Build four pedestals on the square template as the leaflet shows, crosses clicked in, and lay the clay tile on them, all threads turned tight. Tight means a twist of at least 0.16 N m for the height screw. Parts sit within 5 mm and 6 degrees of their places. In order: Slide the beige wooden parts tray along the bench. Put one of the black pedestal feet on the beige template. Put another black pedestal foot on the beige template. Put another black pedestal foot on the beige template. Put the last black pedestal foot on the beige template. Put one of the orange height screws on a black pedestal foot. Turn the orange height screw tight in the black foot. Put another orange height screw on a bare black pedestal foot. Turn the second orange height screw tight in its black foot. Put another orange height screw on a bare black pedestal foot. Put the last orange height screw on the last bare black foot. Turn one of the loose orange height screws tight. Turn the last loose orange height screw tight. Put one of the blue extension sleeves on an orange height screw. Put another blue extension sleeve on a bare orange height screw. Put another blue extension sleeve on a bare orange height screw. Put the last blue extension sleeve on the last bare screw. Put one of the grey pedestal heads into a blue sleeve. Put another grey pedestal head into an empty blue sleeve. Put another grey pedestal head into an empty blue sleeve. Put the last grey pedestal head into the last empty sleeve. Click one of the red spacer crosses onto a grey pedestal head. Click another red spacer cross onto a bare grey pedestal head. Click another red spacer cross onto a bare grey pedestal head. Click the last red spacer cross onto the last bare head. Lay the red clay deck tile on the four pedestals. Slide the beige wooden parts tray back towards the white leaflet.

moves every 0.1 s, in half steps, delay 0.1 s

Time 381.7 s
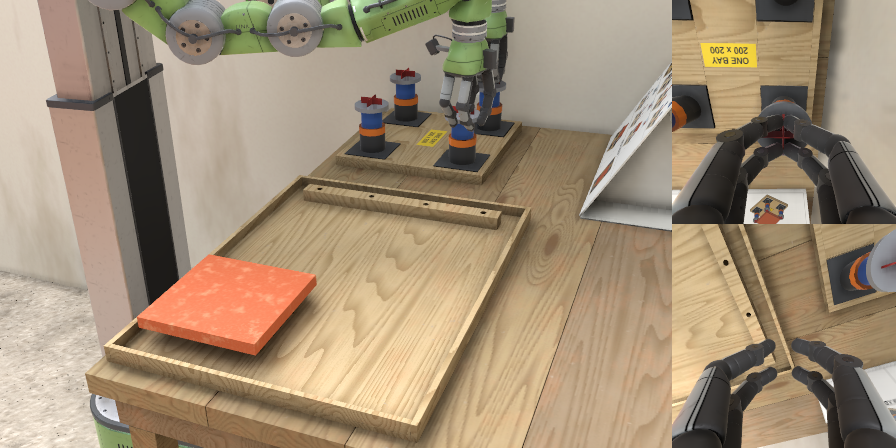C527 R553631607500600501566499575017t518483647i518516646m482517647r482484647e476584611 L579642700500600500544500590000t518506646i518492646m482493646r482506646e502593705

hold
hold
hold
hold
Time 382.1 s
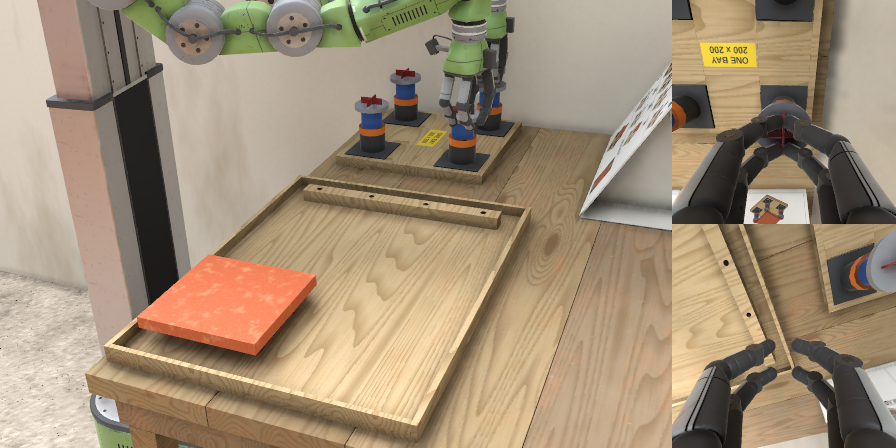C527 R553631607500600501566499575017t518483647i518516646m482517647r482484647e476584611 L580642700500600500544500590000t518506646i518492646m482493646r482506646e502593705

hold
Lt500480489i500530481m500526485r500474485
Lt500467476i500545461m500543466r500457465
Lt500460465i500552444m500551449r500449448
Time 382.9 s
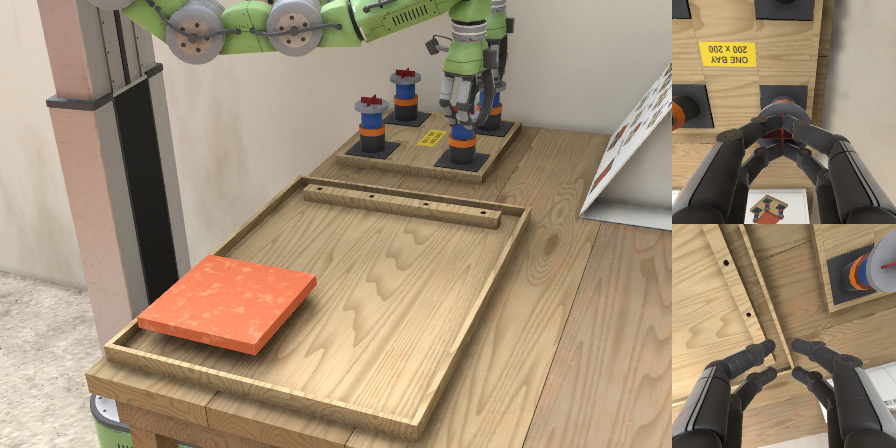C527 R553631607500600501566499575017t518483647i518516646m482517647r482484647e476584611 L580642700501600500544500590000t518504645i518493645m482494645r482505645e502594705

L496544502
L495546504499500503500i500552448m500550449r500450447
L497550504
L497550504
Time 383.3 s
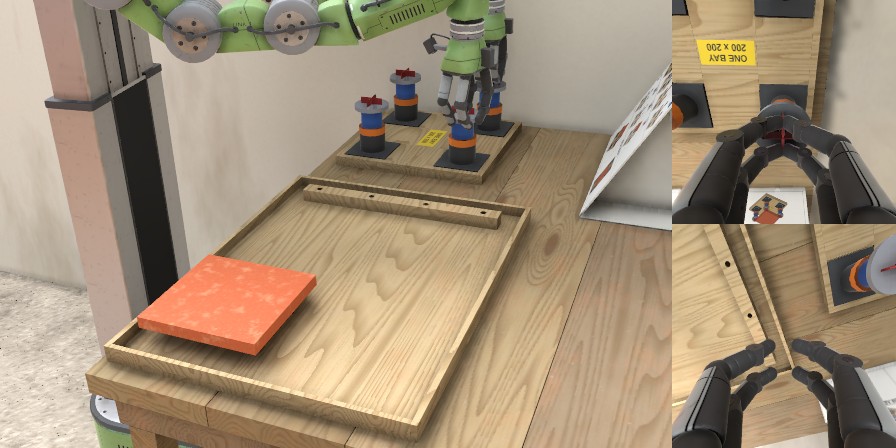C527 R552631606500600501566499575017t518483647i518516646m482517647r482484647e477584611 L580642700502600500544499590000t518504645i518493645m482494645r482505645e503594705

L496548502
L496534502
L496518502
L496506502
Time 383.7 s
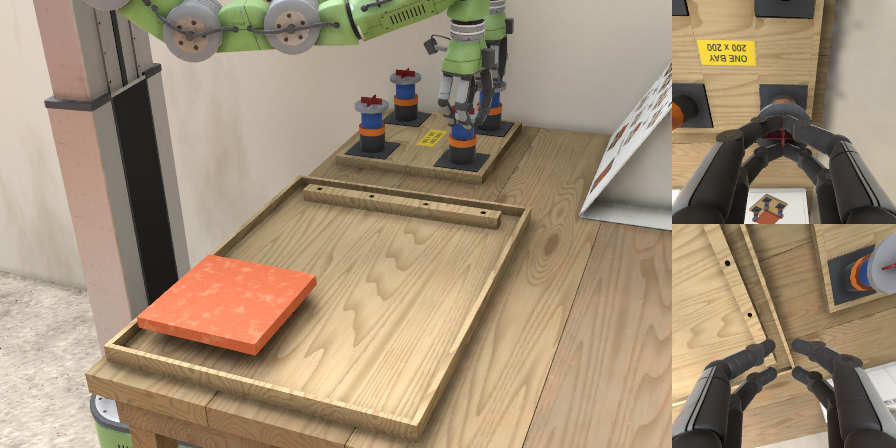C527 R553631606500600501566499575017t518483647i518516646m482517647r482484647e477584611 L580642700501600500544500590000t519504644i518493645m482494645r482505645e503594705

L496496502
L495492503
L492490502
L491490504
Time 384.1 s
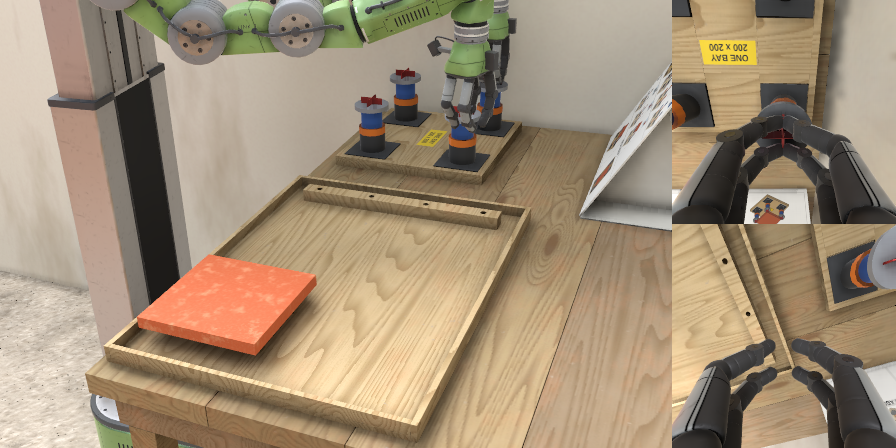C527 R554632606500600501567500574017t518483647i518516646m482517647r482484647e476584611 L581642700500600500545500590000t518504645i518493645m482494645r482505645e503594705

hold
L491496504
hold
hold
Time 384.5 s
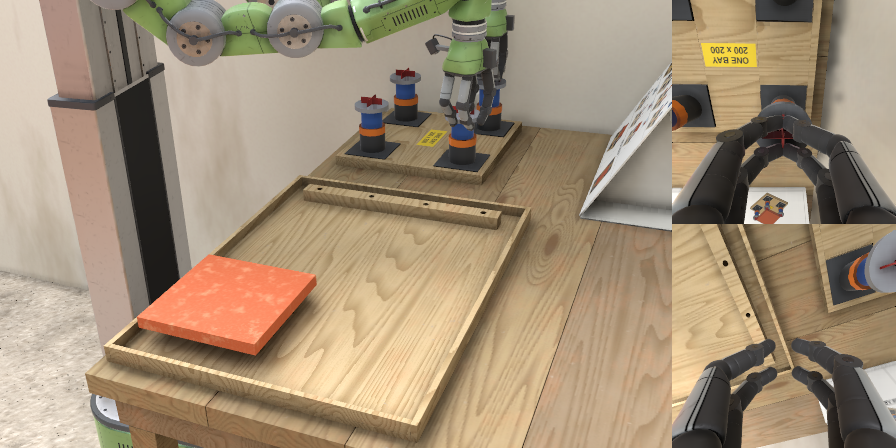C527 R553631607500600501566499575017t518483647i518516646m482517647r482484647e475585612 L579640701501600500544500590000t518504645i518493645m482494645r482505645e502593705

hold
hold
hold
hold
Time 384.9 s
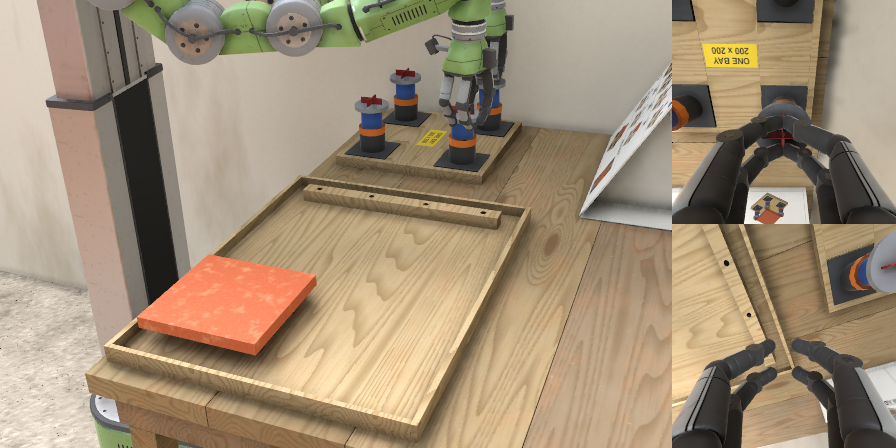C527 R553631607500600501566499575017t518483647i518516646m482517647r482484647e476584611 L579640700500600500544500590000t518504645i518493645m482494645r482505645e502593705

hold
hold
hold
hold
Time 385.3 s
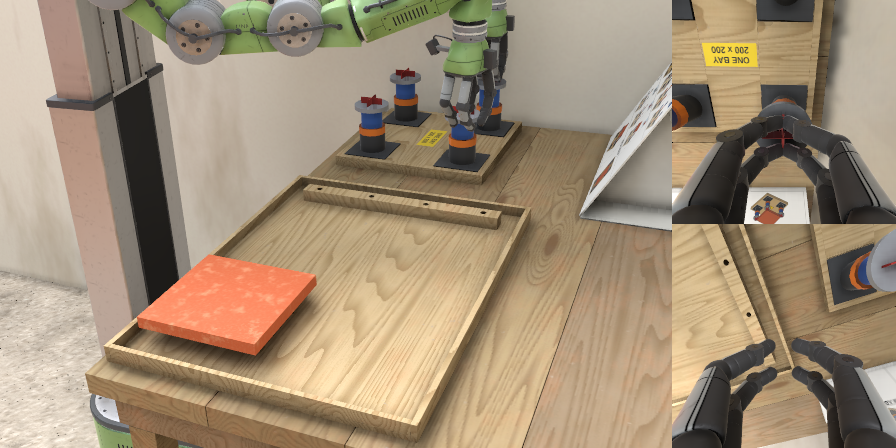C527 R553631606500600501566499575017t518483647i518516646m482517647r482484647e476584611 L580641700500600500544500590000t518504645i518493645m482494645r482505645e502593705

L497506504
L500512504
L500510504
Lt500469477i500544464m500543464r500457463
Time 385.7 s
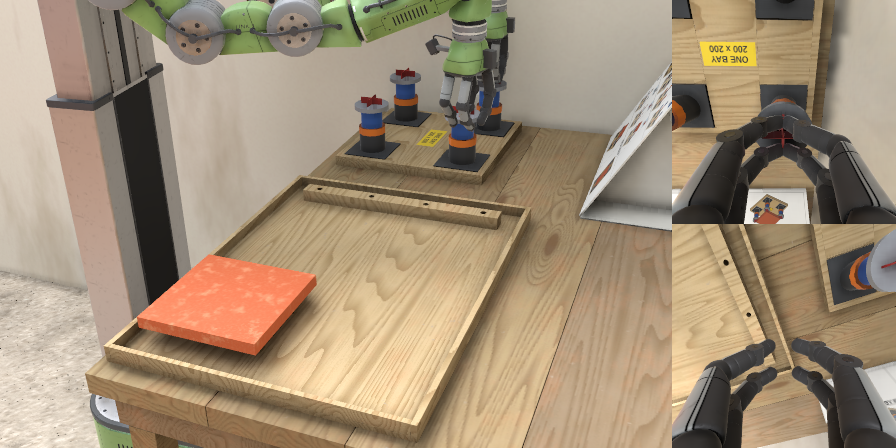C527 R553631606500600501566499575017t518483647i518516646m482517647r482484647e476584611 L580642700500600500544500590000t518504645i518493645m482494645r482505645e502593705

Lt500488494i500518491m500518491r500482491
Lt500501500i500500501m500500501r500500501
Lt500501500i500499500m500499500r500501500
Lt500501499i500499499m500499499r500501499
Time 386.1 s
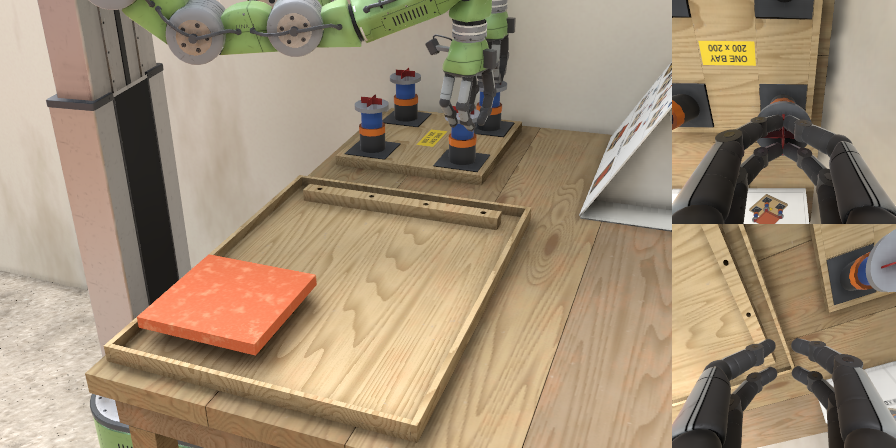C527 R553631607500600501566499575017t518483647i518516646m482517647r482484647e476584611 L580642700500600500544500590000t518506646i518492646m482492646r482506647e503593705

Lt500501499i500499499m500499499r500501499
L497500504t500505500i500495500m500495500r500507500
L496498502t500509500i500492500m500492500r500510500
R495502503 L496494502t500508501i500493501m500492501
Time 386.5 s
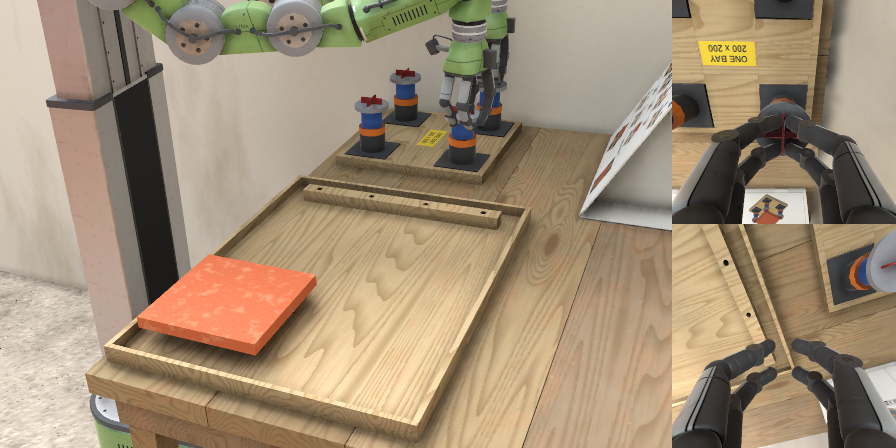C527 R553631607500600501566499575017t518483647i518516646m482517647r482484647e476584611 L580642701500600500544500590005t518510645i518489646m482489646r482510646e503593705

R495510503 L495482503i500496501m500496501r500505501
R492516506500498500500t500497500i500503500m500503500r500497500 L495470503500498500500t500504501i500496501m500496501r500504501
R486514520500484500500t500492500i500509500m500508500r500491500 L495466503500488500500t500509501i500492501m500492501r500508501
R480506541499468498500t500486500i500514500m500514500r500486500 L496468500500474500500t500514501i500486500m500487500r500513500
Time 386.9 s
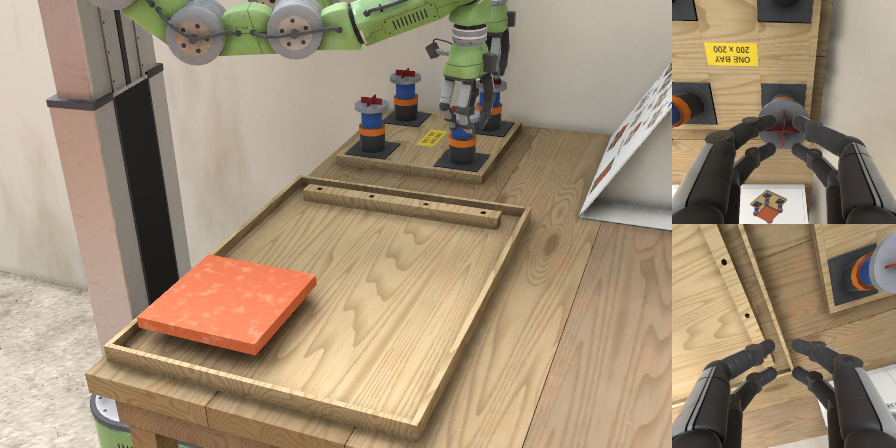C527 R553634607500600501565499576020t518482647i518517646m482518647r482483647e476585611 L580637700500600500543500590019t518517646i518483646m482483647r482518647e503592705

R470500566499448498500t500483500i500517500m500517500r500483500 L495480498500458500500t500517500i500483500m500483500r500517500
R462500586500434500500t500482500i500519500m500519500r500481500 L494492496500446500500t500518500i500481500m500481500r500519500
R453500594498422501500t500482500i500519500m500519500r500481500 L495500494498438501500t500518500i500481500m500480500r500520500
R449500596498418501500t500484500i500517500m500517500r500483500 L495502494498432501500t500516500i500483500m500483500r500517500
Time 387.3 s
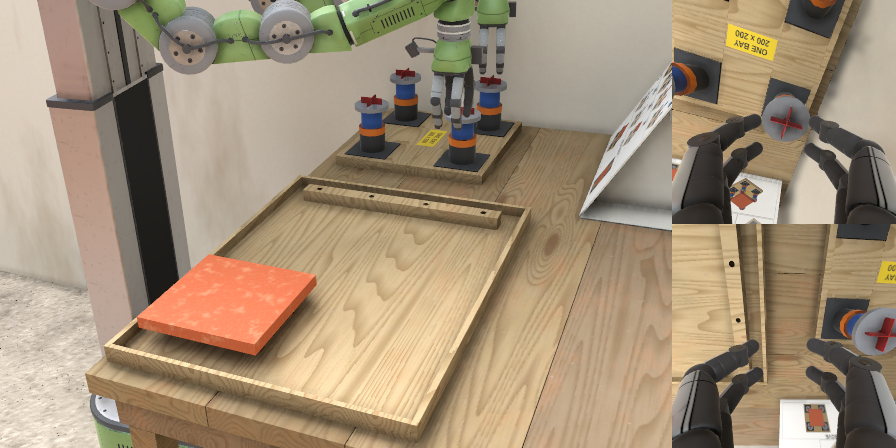C527 R547634621501600501531499595058t518462647i518536646m482536647r482464647e471589617 L580634699500600500512500599057t518537647i518464647m482464647r482536647e503590704

R446502595500416500500t500490500 L495502494500432500500
R443502593501416502500 L494502492500432500500
R441500584500420500500 L494502492500436500500
R444500576500426500500 L495502494500440500500
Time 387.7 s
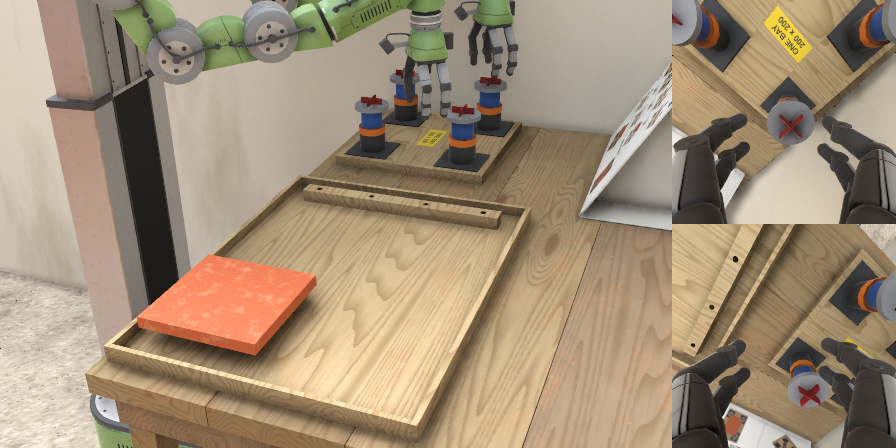C527 R536634640501600500471500596084t518450647i518550646m482550647r482450647e463591626 L580634697500600500463500593084t518550647i518450647m482451647r482550647e504592703

R453502559500440500500 L496500497498452501500
R465502542499456503500 L496500500497464499500
R482502522499476503500 L496500502500480500500
L496502500
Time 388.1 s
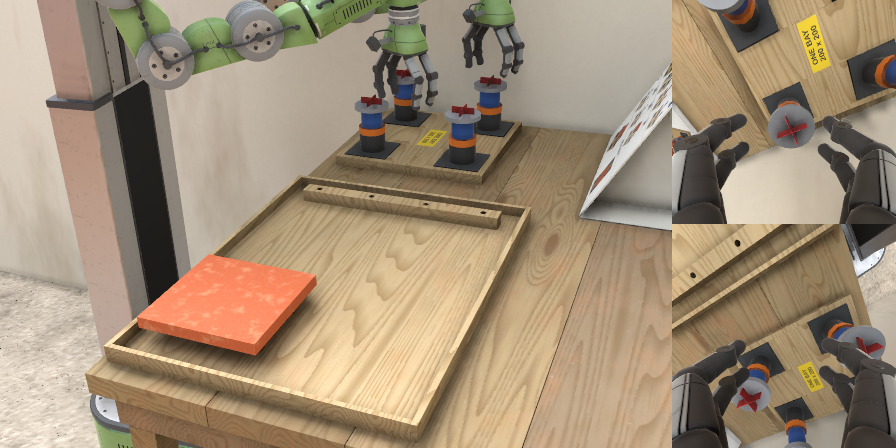C527 R528634651500600500436500577085t518450647i518550646m482550647r482450647e455592630 L579634696500600499436501577084t518550647i518450647m482450647r482550647e505594703

hold
R498502501
L495500504
hold
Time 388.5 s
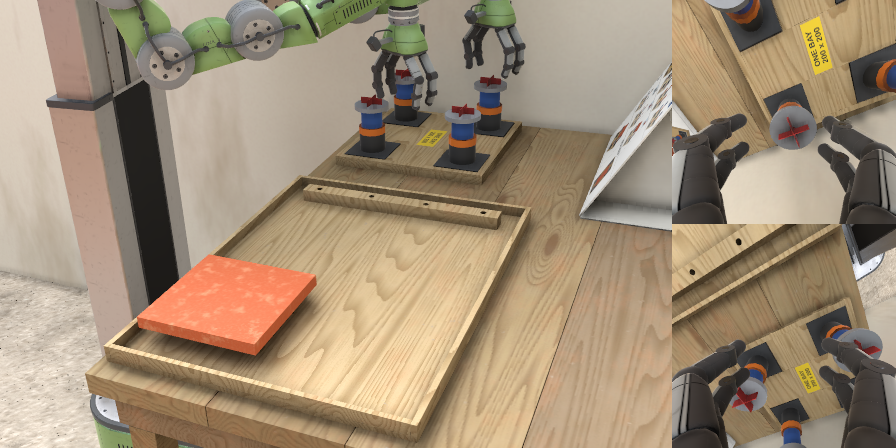C527 R528634651500600500435500576085t518450647i518550646m482550647r482450647e455591631 L580634695500600500435500576084t518550647i518450647m482450647r482550647e505594702

R496500506 L495500507
R495500509
R495498509 L495500507
hold
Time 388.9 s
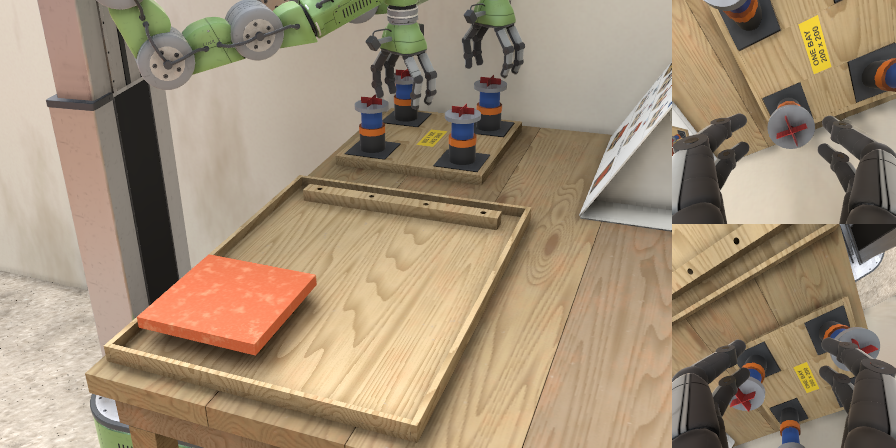C527 R527634652500600500435500576085t518450647i518550646m482550647r482450647e455591631 L580634696500600500435500576084t518550647i518450647m482450647r482550647e505594703

hold
hold
B501500497
B500498487
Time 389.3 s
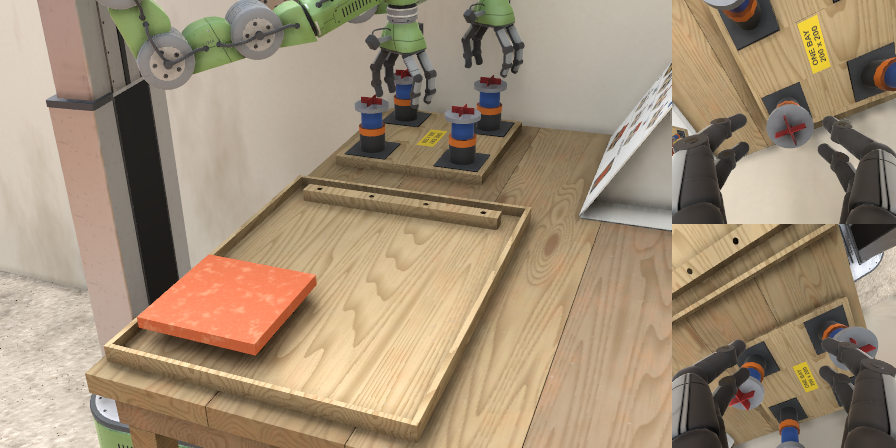C527 R527633652500600500435500576085t518450647i518550646m482550647r482450647e455591632 L579634697500600500435500576084t518550647i518450647m482450647r482550647e505594703

B499496470
B497495452
B494495437
B490495426
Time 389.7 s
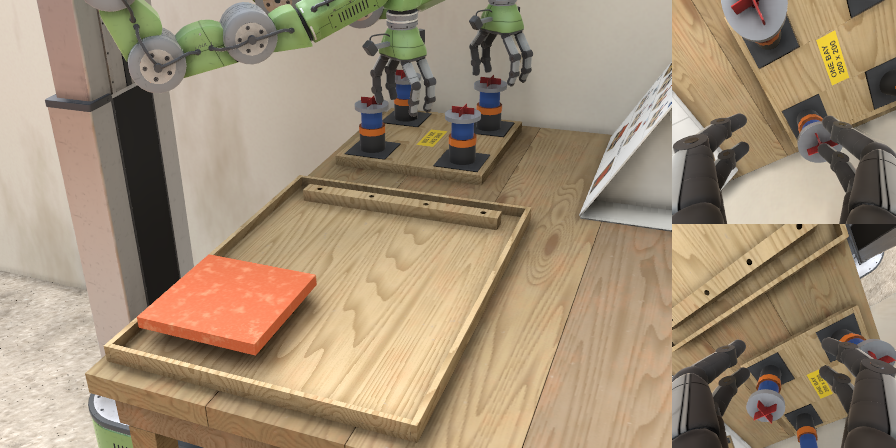C527 R526634638500600500442500582085t518450647i518550646m482550647r482450647e452591626 L582634678500600500442500581084t518550647i518450647m482450647r482550647e506594694

B488496422
L485496519 B488496423
B491496431
L497504517 B494497444
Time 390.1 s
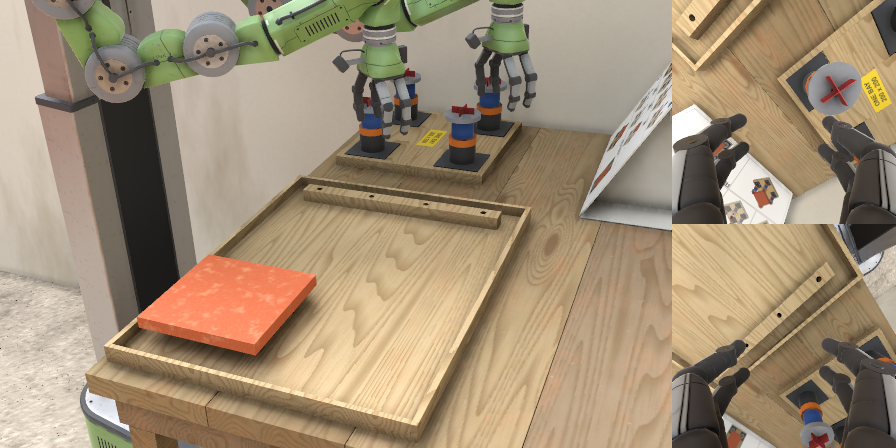C527 R512633611501600501460499592085t518450647i518550646m482550647r482450647e440591615 L575633638500600500460500592084t518550647i518450647m482450647r482550647e506595672

B499496466
R512508505 B502496485
L506508504 B504495490
B503494479
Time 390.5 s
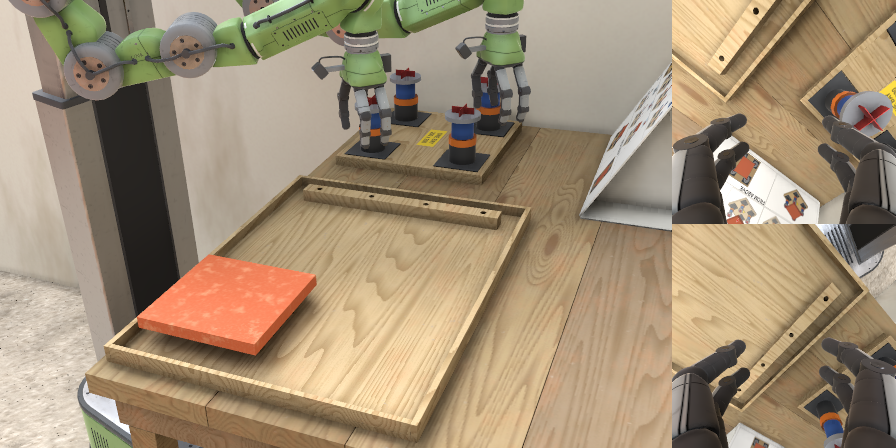C527 R506633603500600500468500595085t518450647i518550646m482550647r482450647e433591612 L571634625500600500468500595084t518550647i518450647m482450647r482550647e505595660

B502492461
L494498496 B501491446
B501490435
B500490430
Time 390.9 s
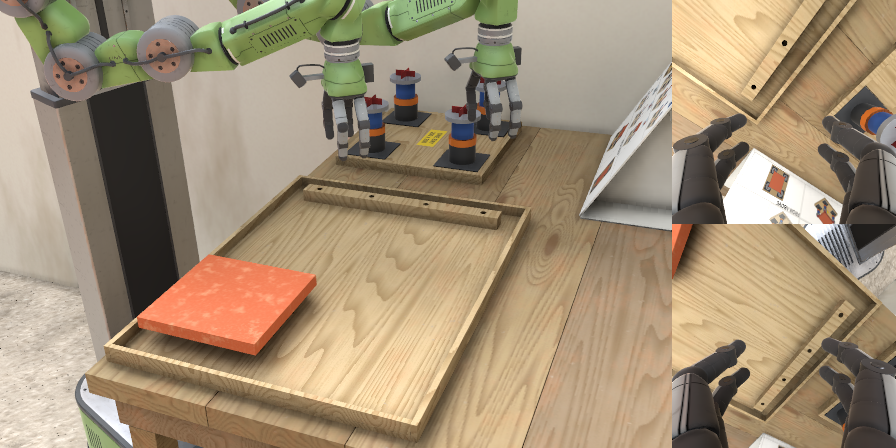C527 R495633587500600500480500598085t518450647i518550646m482550647r482450647e426591605 L562633600500600500480500598084t518550647i518450647m482450647r482550647e502594646

L511510499 B499490431
B499491438
B499493448
B500496461
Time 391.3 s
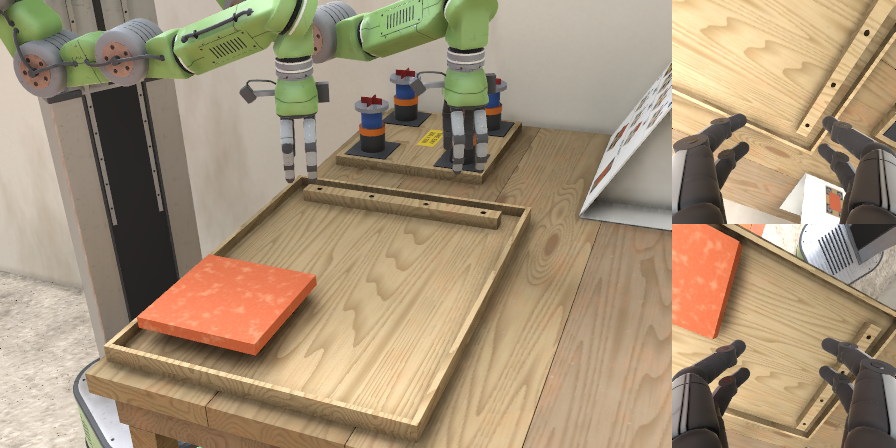C527 R476633568500600500499500600085t518450647i518550646m482550647r482450647e412590595 L545633569500600499499501600084t518550647i518450647m482450647r482550647e495593621

R500508482 B501498477
B503499488
L507508492 B503498484
B503496468
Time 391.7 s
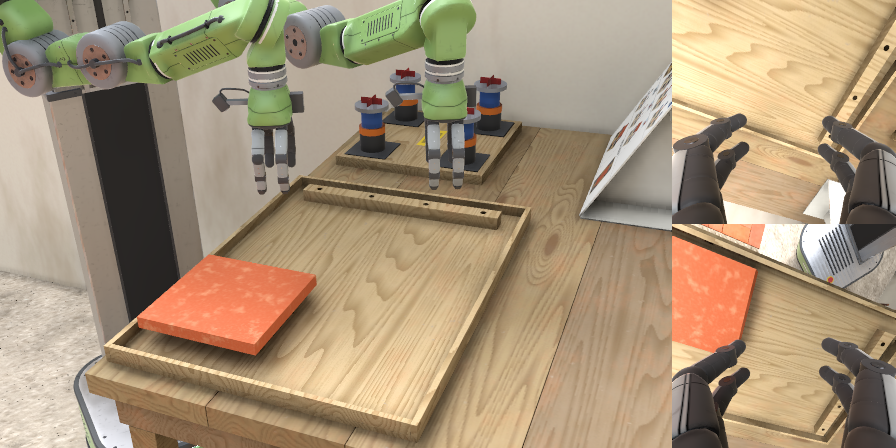C527 R468633559500600500506500600085t518450647i518550646m482550647r482450647e405591592 L536633556500600500505500600084t518550647i518450647m482450647r482550647e489593610

L508506498 B502494451
B502493439
B502492433
B503491431
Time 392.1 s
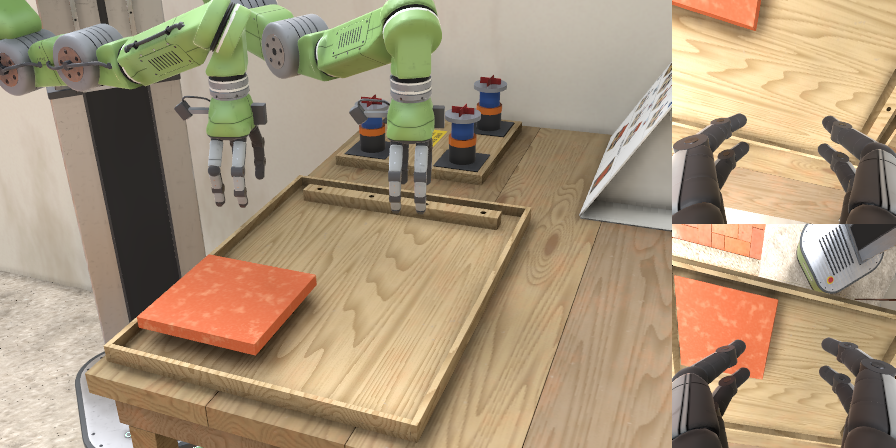C527 R451633547500600500520500598085t518450647i518550646m482550647r482450647e394591588 L518633533500600500520501598084t518550647i518450647m482450647r482550647e481593596

B503491434
B502492442
B501494454
L501496506 B501495469
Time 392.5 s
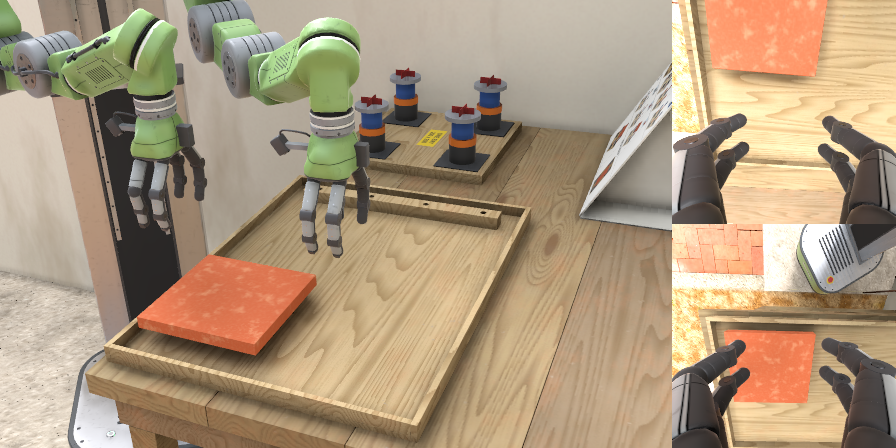C527 R427634533500600500538499593085t518450647i518550646m482550647r482450647e377591586 L491634507500600500538500593084t518550647i518450647m482450647r482550647e464593577

B500497486
hold
hold
hold
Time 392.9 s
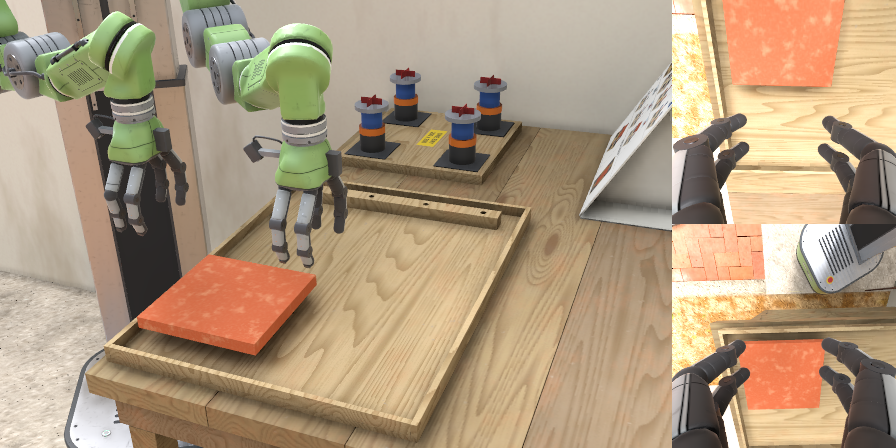C527 R422634531500600500541500591085t518450647i518550646m482550647r482450647e372591586 L484634503500600500541500591084t518550647i518450647m482450647r482550647e458593572

hold
hold
R487510502 L485510501 B500500500
R479524502500502500500 L475522499500502500500
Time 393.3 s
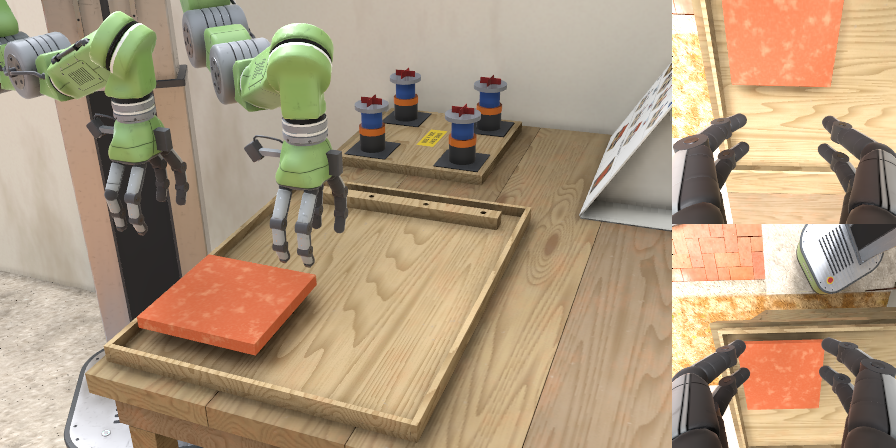C527 R422634531500600500541500591085t518450647i518550646m482550647r482450647e372591587 L484634503500600500541500591084t518550647i518450647m482450647r482550647e457593572

R480540501 L478538500
R492550502 L489548501
R498546501 L499546503
R501534502 L501534502
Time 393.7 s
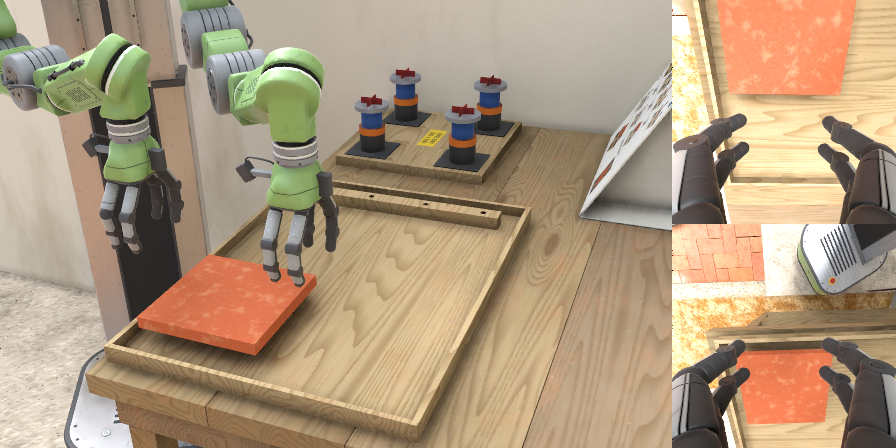C527 R419643531500600501542500591085t518450647i518550646m482550647r482450647e370597588 L481643503500600500542500591084t518550647i518450647m482450647r482550647e455598573

R499516503 L499516503
hold
hold
hold
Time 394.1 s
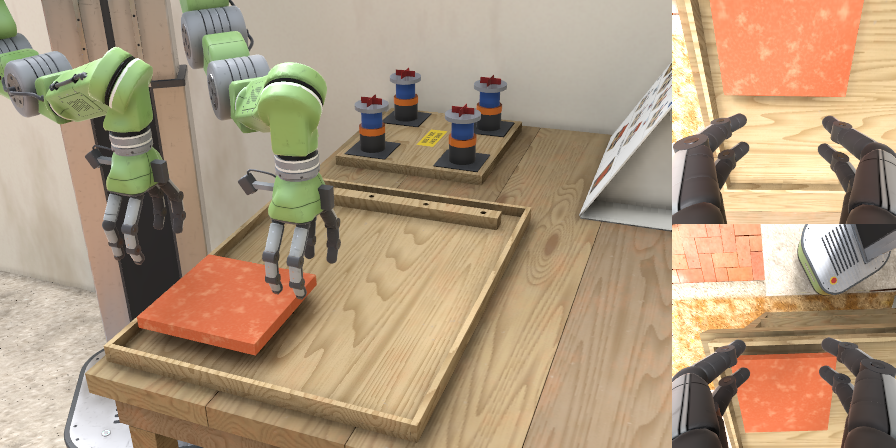C527 R419646531500600500542500591085t518450647i518550646m482550647r482450647e369599588 L481646503500600500542500591084t518550647i518450647m482450647r482550647e455600573

hold
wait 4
R496498502 L496498502
R494498501 L494496501
hold
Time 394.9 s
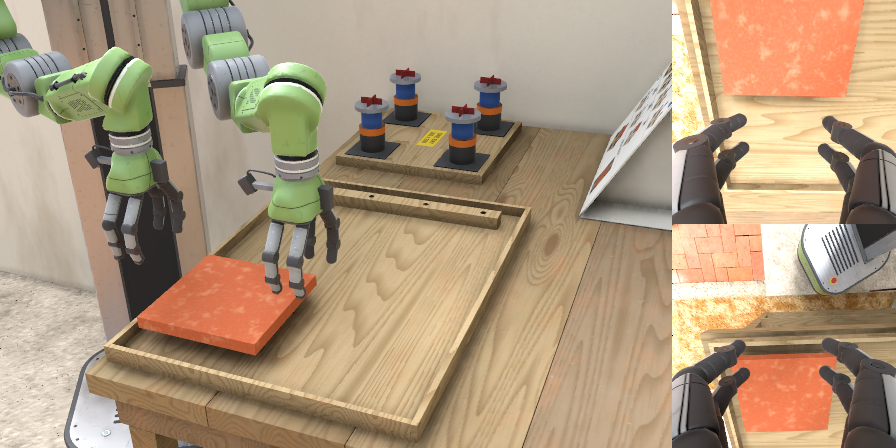C527 R419646531500600500542500591085t518450647i518550646m482550647r482450647e369599588 L481646502500600500542500591084t518550647i518450647m482450647r482550647e455601573

hold
hold
R500530500498498496500 L502530504502500504500
R500562500496498493500 L504560503503498505500
